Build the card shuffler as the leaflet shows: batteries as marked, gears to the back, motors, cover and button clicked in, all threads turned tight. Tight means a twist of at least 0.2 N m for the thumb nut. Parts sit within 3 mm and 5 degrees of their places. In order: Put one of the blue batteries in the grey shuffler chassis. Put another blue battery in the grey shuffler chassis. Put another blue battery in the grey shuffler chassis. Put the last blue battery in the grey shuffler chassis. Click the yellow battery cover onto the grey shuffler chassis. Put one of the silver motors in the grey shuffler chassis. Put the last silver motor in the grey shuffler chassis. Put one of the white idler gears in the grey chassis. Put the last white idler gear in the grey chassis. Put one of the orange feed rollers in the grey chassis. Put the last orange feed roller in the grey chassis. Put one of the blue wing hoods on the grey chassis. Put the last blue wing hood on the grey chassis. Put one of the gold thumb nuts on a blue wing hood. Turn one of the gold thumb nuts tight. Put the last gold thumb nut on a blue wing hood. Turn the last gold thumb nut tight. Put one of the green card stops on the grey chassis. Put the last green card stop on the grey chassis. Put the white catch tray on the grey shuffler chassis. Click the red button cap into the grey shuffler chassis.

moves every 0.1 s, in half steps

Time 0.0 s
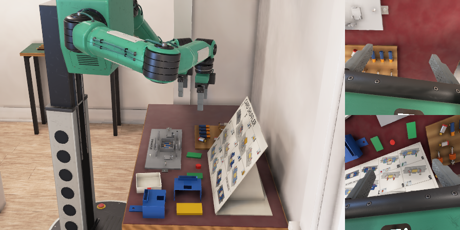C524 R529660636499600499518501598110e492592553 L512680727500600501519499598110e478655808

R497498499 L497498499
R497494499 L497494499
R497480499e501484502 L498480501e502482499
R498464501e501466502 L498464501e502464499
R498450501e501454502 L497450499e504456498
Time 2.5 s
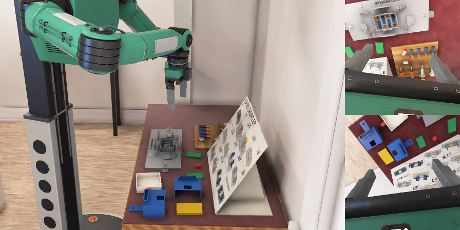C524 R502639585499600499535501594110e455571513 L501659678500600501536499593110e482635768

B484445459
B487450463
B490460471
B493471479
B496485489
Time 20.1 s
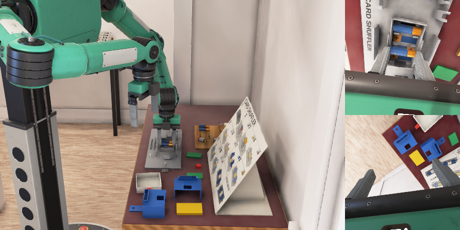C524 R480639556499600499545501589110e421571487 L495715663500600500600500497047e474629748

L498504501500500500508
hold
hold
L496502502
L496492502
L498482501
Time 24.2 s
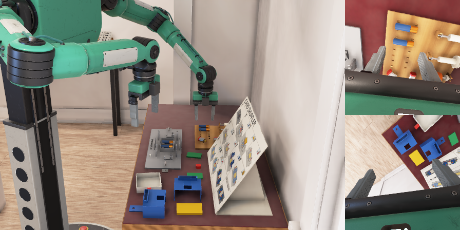C524 R480639557499600499545501589110e421571487 L537706705499600499600501497062e480603761

L502508504
L500506500
hold
hold
hold
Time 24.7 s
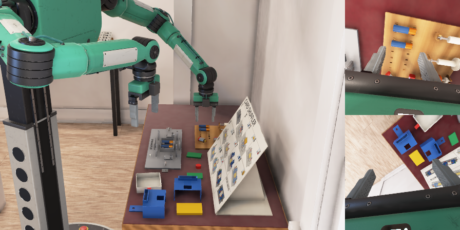C524 R480639557499600499545501589110e421571487 L538708705500600500600500497062e480605761

L497514497
L496528495
L494536496502498499500
L497536497
L497528499
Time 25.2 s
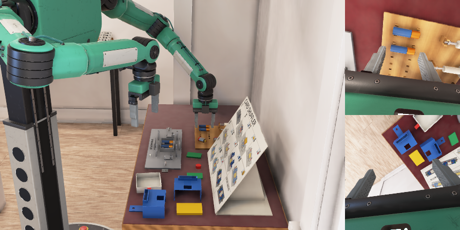C524 R480639557499600499545501589110e421571487 L537716704500600500600500498062e480610758

L497516499
L497506499
L497502499500500500460
L497500499500500500460
L497498499500500500460
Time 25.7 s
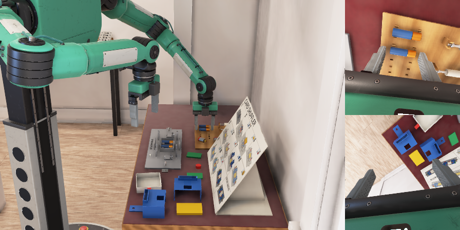C524 R480639557499600499545501589110e421571487 L537718704500600500600500498062e479612757

hold
hold
L498498501499500498460
L498494501499500498490
L497480499500500500490
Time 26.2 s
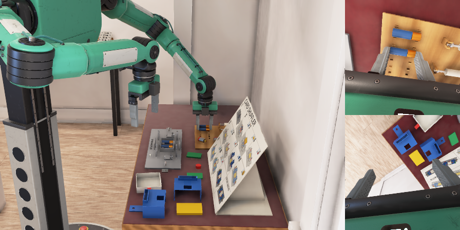C524 R480639557499600499545501589110e421571487 L537717704500600500600500498047e479612757

L496464495500496500490
L487448484500474500490
L475442472500450500500
L463452460499430498500
L455468452497414499500
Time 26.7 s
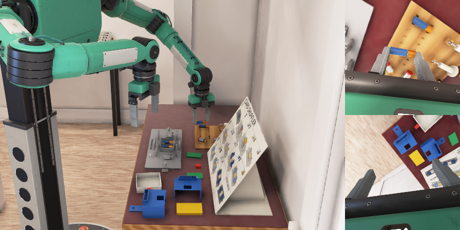C524 R480639557499600499545501589110e421571487 L531705698501600500592499538047e478606761

L452478449497408499500e492512497
L452486449500408500500
L453492448500406500500
L453494448498404501500
L454496450497404499500
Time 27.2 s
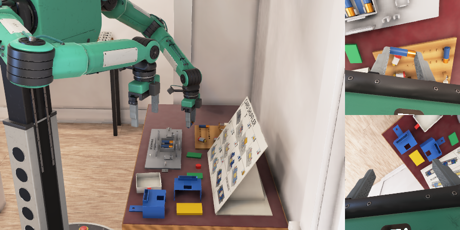C524 R480639556499600499545501589110e421571487 L519703685501600500530499595047e475613759

L452498451500406500500
L452500451500408500500
L454500450500408500500
L454502450500406500500
L454504450500406500500e462566462
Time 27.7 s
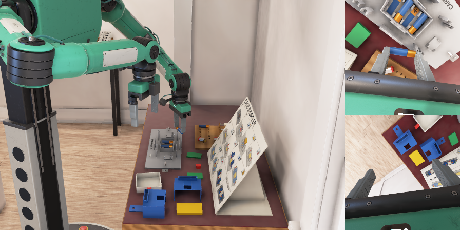C524 R480639556499600499545501589110e421571487 L507703671500600501447499585047e466628753

L454506450500406500500e456566460
L455508452500408500500e447568453
L456510454497412499500e441566449
L459512457499418498500e442558451
L468514466499436498500
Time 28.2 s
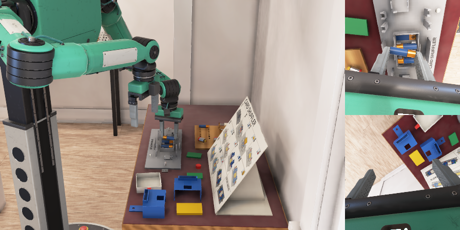C524 R480639556499600499545501589110e421571487 L496706659500600500402500520047e451645741

L479514477500454500500
L486514489500474500500
L493512494500488500500
L497510497499496498500
L497506499
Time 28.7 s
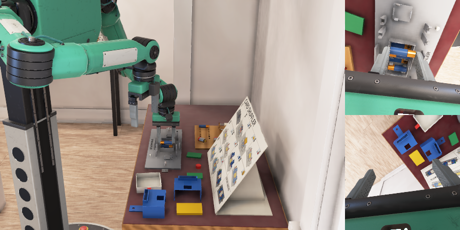C524 R480639556499600499545501589110e421571487 L494710657500600500400500503047e445650736

L496502502500500500500
hold
hold
L502506504
L503514507
L502520505
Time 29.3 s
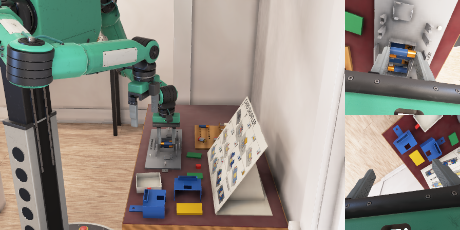C524 R480639556499600499545501589110e421571487 L495712658500600500400500503047e445650736

L499520503
L498518501
L498512501
hold
L498504501
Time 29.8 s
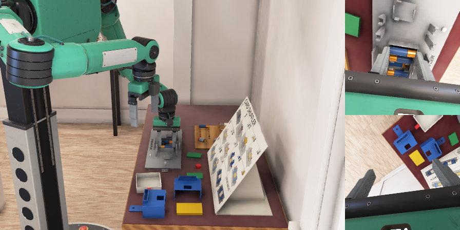C524 R480639556499600499545501589110e421571487 L495716658500600500400500503047e444650736

hold
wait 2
L498502501500500500510
L498502501500500500508
hold
hold
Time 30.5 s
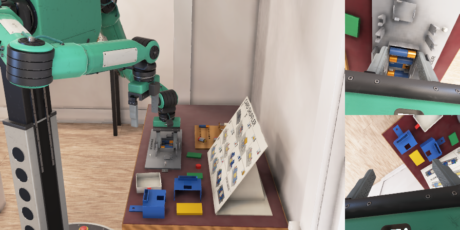C524 R480639556499600499545501589110e421571487 L495716658500600500400500503055e444651735

L497492499
L497480499
L498476501
hold
L498494501
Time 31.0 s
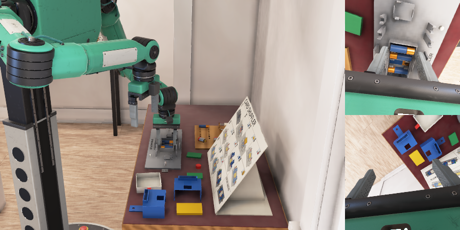C524 R480639556499600499545501589110e421571487 L495713658500600500400500503055e444650736

L498498501500500500469e509498500
hold
hold
hold
hold
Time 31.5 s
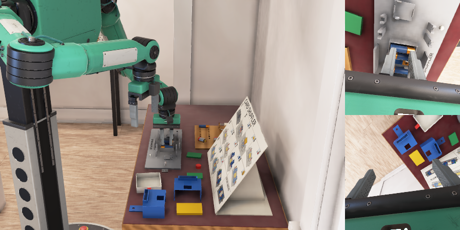C524 R480639556499600499545501589110e421571487 L495713658500600500400500503024e445650737

L498508501
L498518501
L498522501
L497522499
L496526502
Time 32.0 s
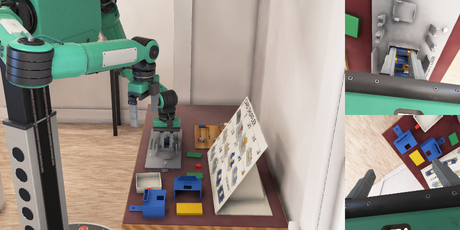C524 R479639556499600499545501589110e421571487 L495717658500600500400500503024e444650736

L496526502
hold
hold
hold
L496526502
L496524502
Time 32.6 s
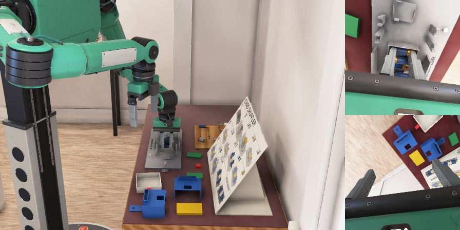C524 R479639556499600499545501589110e421571487 L495717658500600500400500503024e444651735

L496512502
L498500501
L498482501
L500464504e511490510
L516446526
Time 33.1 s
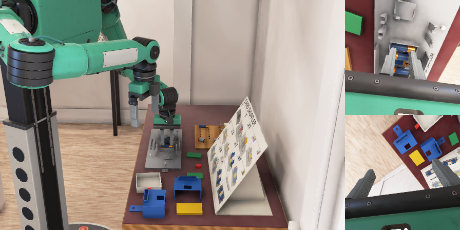C524 R480639556499600499545501589110e421571487 L496712658500600500400500503024e445650736

L540440552500500500538
L560452578
L575472596502500499500
L578486603e529450551
L576492604e529450546
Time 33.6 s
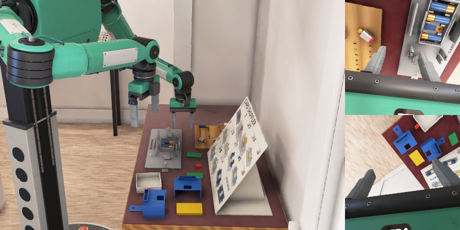C524 R480639556499600499545501589110e421571487 L514703681500600501400500503062e451639749

L576496604e523454538
L576500604e521460528
L573504603e522466521
L567508598e522474515
L553508577e518484507
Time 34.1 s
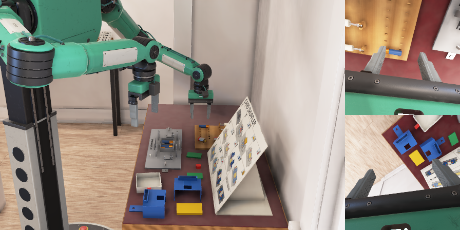C524 R480639557499600499545501589110e421571487 L534705708500600500400500503062e457628757

L537508554
L521510532
L506510515500500500500
L500508504
L498504501
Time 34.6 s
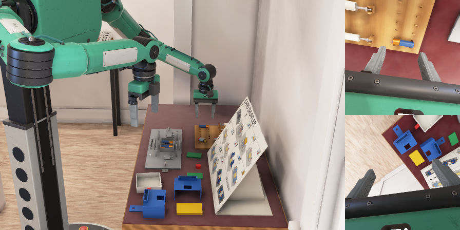C524 R480639556499600499545501589110e421571487 L538707714500600500400500503062e459627757

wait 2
L497498499
hold
L497500499
L497514497
L496528495
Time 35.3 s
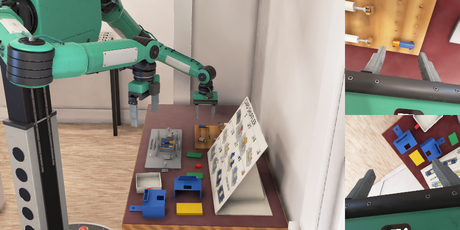C524 R480639557499600499545501589110e421571487 L538710714500600500400500503062e459628756

L495534498
L495532498
L495526498
L497516499
L498506501
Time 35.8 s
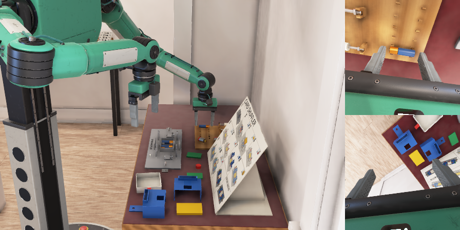C524 R480639557499600499545501589110e421571487 L538717713500600500400500503062e458632753

L497502499500500500460
L497500499500500500460
L497498499499500498460
L497498499499500498490
L497494499500500500490
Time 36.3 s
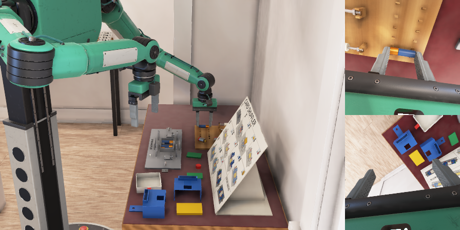C524 R480639557499600499545501589110e421571487 L538718713500600500400500503047e458632753

L497480499500500500490
L497464497500504500500
L487450486500526500500
L477444473501550502500
L465452461501572502500
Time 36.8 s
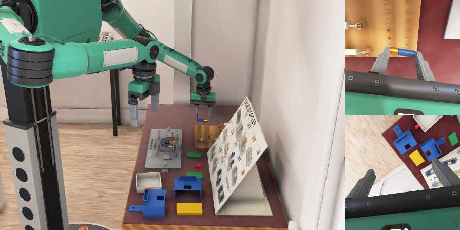C524 R480639557499600499545501589110e421571487 L535707710500600500404500528047e459627757

L460464452501586502500e521460523
L453476448501592502500
L456482449501594502500
L456488449500594500500
L456490449500592500500
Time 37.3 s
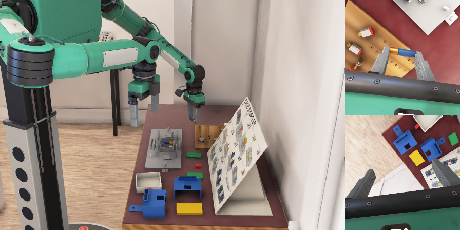C524 R480639557499600499545501589110e421571487 L523702696500600502459499591047e464618762

L454492450500594500500
L455494452500592500500
L454496450501594502500
L454498450501594502500
L454500450498594501500
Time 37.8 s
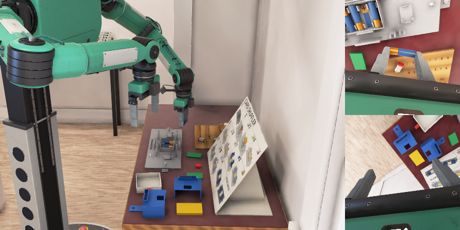C524 R480639557499600499545501589110e421571487 L511702684501600502544498590047e468616761

L453502453498592501500
L452504451500594500500
L453508453500592500500
L454512455501588502500
L458514459499582503500
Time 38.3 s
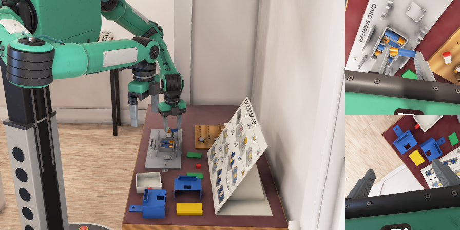C524 R480639556499600499545501589110e421571487 L499704672501600500596499527047e472619757

L466516467499566503500
L478516479500544500500
L487516490500524500500
L491516495500512500500
L497510497
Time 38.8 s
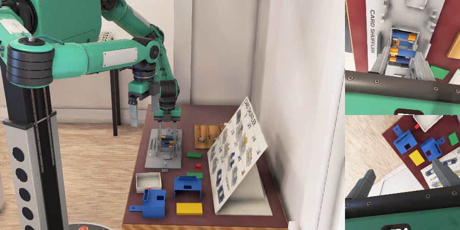C524 R480639556499600499545501589110e421571487 L495709668500600500600500497047e474623753

L497506499
hold
L498500501
hold
hold
L498508501
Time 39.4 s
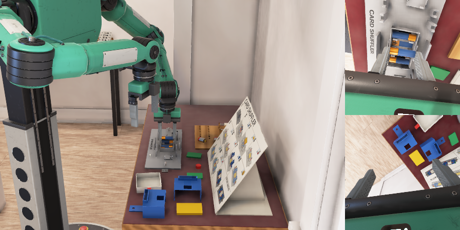C524 R480639556499600499545501589110e421571487 L495710668500600500600500497047e474623752

L497518503
L496522502
L496520502
L498514501
L497508499
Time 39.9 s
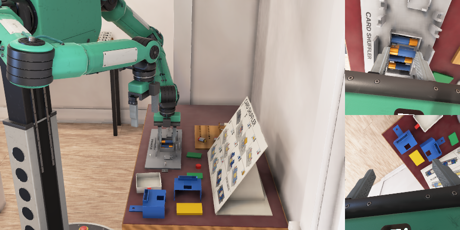C524 R480639556499600499545501589110e421571487 L495715668500600500600500497047e473625751

L497506499
hold
hold
L498504501500500500510
L498504501500500500508
hold
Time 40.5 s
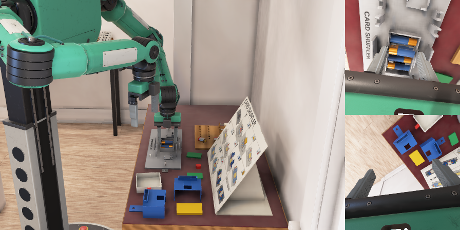C524 R480639556499600499545501589110e421571487 L495715668500600500600500497056e473626751

hold
L496498502
L496486500
L497480499
L499486498
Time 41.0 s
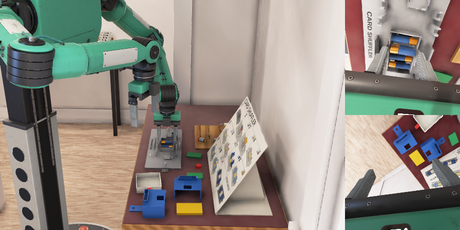C524 R480639556499600499545501589110e421571487 L495714668500600500600500497055e473625752

L497494499
hold
L498498501500500500469
hold
hold
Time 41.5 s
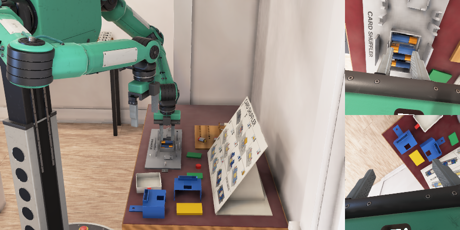C524 R480639556499600499545501589110e421571487 L495713668500600500600500497025e473624752

hold
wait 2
L497502499
L497512499
L497520499
L497522499
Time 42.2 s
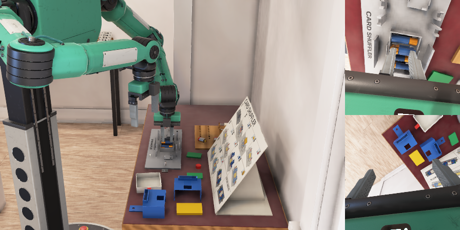C524 R480639556499600499545501589110e421571487 L495715668500600500600500497024e473625751

L496526502
L497528503
L496524502
hold
hold
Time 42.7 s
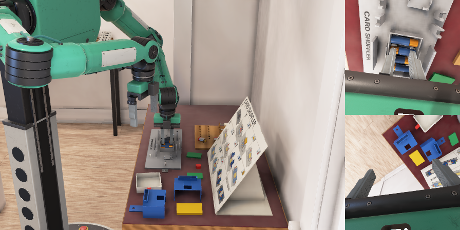C524 R479639556499600499545501589110e421571487 L495717668500600500600500497024e472626750

L496512502
L496498502
L498482501
L498464496499502498500
L502448475499510498500
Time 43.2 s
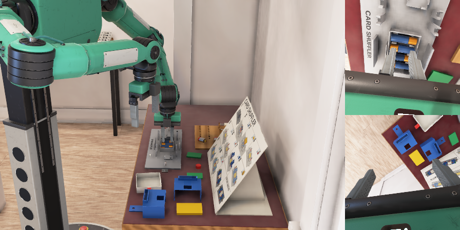C524 R480639556499600499545501589110e421571487 L495713668500600500600500497024e473625752

L508440448497520499538
L517448414497532499500
L523462392497542497500
L523472379497548499500
L523480379499548498500
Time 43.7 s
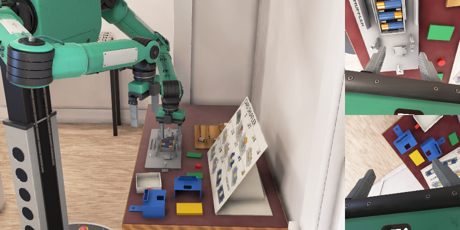C524 R480639556499600499545501589110e421571487 L500702645501600498594498466062e482632737

L523486377499548498500
L520490380497548499500
L520492380497548499500
L521494377499548498500
L523496377500548500500
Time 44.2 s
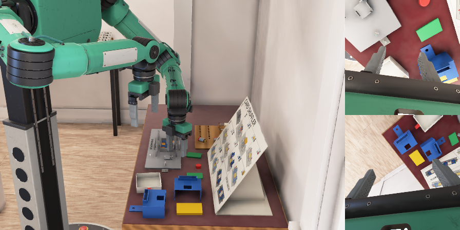C524 R480639556499600499545501589110e421571487 L506700612500600496569497428062e493638706

L522500379500548500500
L522502379500548500500
L520504380501546497500
L521508382501546497500
L519512385501546497500
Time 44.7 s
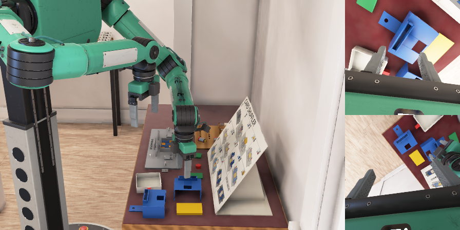C524 R480639556499600499545501589110e421571487 L512701579499600498532499405062e499635672

L518518392501544497500
L518524405501538497500
L512526433501526497500
L506526463499516498500
L503524486499508498500
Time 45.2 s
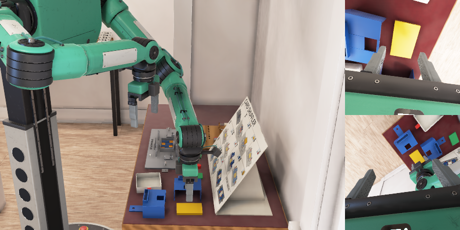C524 R479639556499600500545501589110e421571487 L516708556500600501502501400062e494629644

L501518497
L499512503
L499508503
hold
hold
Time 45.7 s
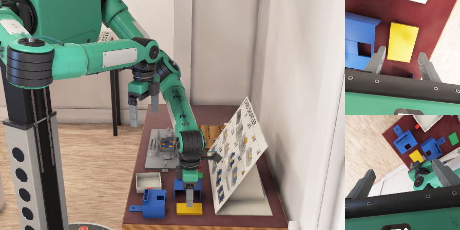C524 R479639556499600500545501589110e421571487 L516711556500600500501500400062e492629642

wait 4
L498498505
hold
hold
L499496503
hold
